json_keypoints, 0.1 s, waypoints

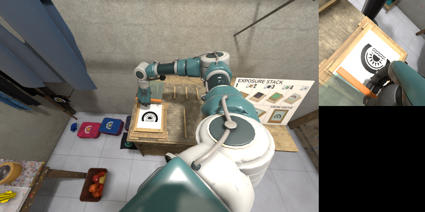R 487 -292 115, 31 -28 -91, -66 63 -42, 11, tips 16 36 124, 21 62 125, 4 61 124, -12 58 122, -27 60 109. Base. Head -41 57. Camera 106 -52 735, 41 -35 -84, -66 -75 0
{"arm": {"points": [450.2, -257.9, 224.1, 497.3, -301.5, 121.5, 477.0, -282.2, 108.6], "thumb": [15.9, 35.7, 124.5], "index": [21.5, 61.9, 125.2], "middle": [4.0, 61.4, 124.5], "ring": [-12.2, 58.2, 121.7], "little": [-27.2, 59.9, 109.0]}, "base": [0.0, 0.0, 0.000], "head": [-0.719, 0.999]}

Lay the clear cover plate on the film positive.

{"arm": {"points": [399.0, -213.2, 226.1, 440.9, -254.1, 120.8, 428.0, -241.2, 112.6], "thumb": [15.5, 52.9, 118.3], "index": [20.9, 53.0, 122.5], "middle": [4.1, 58.9, 123.6], "ring": [-12.4, 56.9, 121.1], "little": [-28.0, 59.2, 109.0]}, "base": [0.2, -0.2, 0.001], "head": [-0.715, 0.996]}
